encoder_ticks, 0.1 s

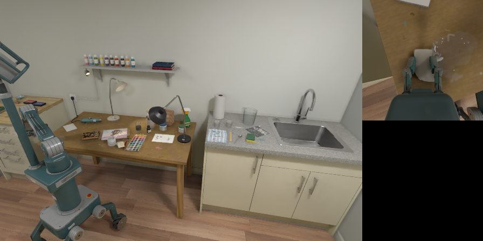R joints -79 56 87 113 -52 131, 280 554 776, 73 -3 -68, -2 -100 1, 29. Base. Camera -539 -1288 1806, 78 41 -47, 47 -88 1
1155,2691,3034,3335,1457,3534,29,0,0,2048

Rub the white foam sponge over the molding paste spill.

1173,2688,3042,3318,1471,3537,29,0,0,2048
